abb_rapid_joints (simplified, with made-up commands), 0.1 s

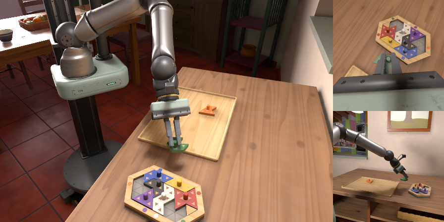R joints 114 -63 114 104 86 22 154, 666 148 112, 65 -18 -74, -27 -96 0, 12. Torso joints 480. Base. Camera 1128 -127 593, -73 39 -57, 47 88 0
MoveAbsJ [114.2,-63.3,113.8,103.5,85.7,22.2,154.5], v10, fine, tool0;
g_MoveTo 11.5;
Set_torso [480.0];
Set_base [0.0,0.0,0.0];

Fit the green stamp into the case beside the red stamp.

MoveAbsJ [121.3,-61.5,117.9,100.4,93.9,22.5,138.2], v300, fine, tool0;
g_MoveTo 0.0;
